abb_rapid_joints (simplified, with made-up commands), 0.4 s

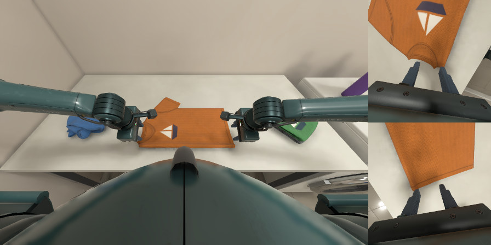R joints 97 58 -117 132 -122 69 -7, 387 -213 880, 33 -1 -95, 95 0 33, 46. L joints 101 51 -118 133 -118 70 -1, 380 180 893, 31 0 -95, -95 -1 -31, 46. Torso joints 386. Base. Head 0 52. Camera 104 0 1307, 62 0 -79, 0 -100 0
T_ROB_R: MoveAbsJ [96.7,57.9,-116.8,132.4,-121.8,68.8,-7.5], v10, fine, tool0;
T_ROB_R: g_MoveTo 46.0;
T_ROB_L: MoveAbsJ [100.7,50.8,-117.9,133.2,-117.8,69.7,-0.9], v10, fine, tool0;
T_ROB_L: g_MoveTo 46.5;
Set_torso [385.9];
Set_base [0.0,0.0,0.0];
Set_head [0.0,52.0];

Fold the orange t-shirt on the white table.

T_ROB_R: MoveAbsJ [98.7,50.4,-114.7,114.5,-103.3,67.0,-22.6], v200, fine, tool0;
T_ROB_L: MoveAbsJ [101.6,44.9,-115.7,114.9,-99.8,67.3,-17.8], v200, fine, tool0;
Set_base [-0.2,0.0,0.0];
Set_head [0.0,51.9];
